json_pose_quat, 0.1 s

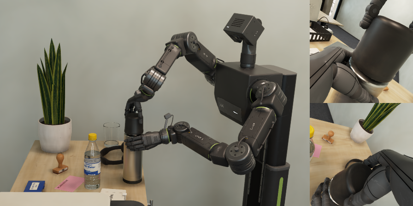R 562 -7 273, 1 1 -100, 34 -94 -1, 69, tips 13 -1 105, 17 81 106, 3 81 105, -11 79 102, -23 79 90. L 562 -9 182, 55 -76 -34, -82 -56 -7, 71, tips 12 3 105, 17 -82 106, 3 -78 107, -10 -79 103, -23 -79 90. Camera 1202 1673 851, -38 -88 -27, -92 39 4
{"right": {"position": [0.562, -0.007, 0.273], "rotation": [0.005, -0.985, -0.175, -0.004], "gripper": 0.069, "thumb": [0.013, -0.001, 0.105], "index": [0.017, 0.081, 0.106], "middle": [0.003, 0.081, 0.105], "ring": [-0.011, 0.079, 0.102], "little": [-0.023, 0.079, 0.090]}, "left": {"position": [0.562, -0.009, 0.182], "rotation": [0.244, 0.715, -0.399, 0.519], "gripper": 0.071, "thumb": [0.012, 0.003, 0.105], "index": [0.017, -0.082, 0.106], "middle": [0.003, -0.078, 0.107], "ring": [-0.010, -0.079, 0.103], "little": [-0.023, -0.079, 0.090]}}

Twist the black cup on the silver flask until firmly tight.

{"right": {"position": [0.563, -0.007, 0.273], "rotation": [0.001, -0.983, -0.182, -0.003], "gripper": 0.052, "thumb": [0.013, 0.005, 0.106], "index": [0.017, 0.079, 0.107], "middle": [0.003, 0.079, 0.105]}, "left": {"position": [0.562, -0.009, 0.181], "rotation": [0.243, 0.716, -0.398, 0.519], "gripper": 0.055, "thumb": [0.012, -0.038, 0.103], "index": [0.017, -0.064, 0.108], "middle": [0.003, -0.062, 0.105], "ring": [-0.010, -0.070, 0.104], "little": [-0.023, -0.080, 0.090]}}
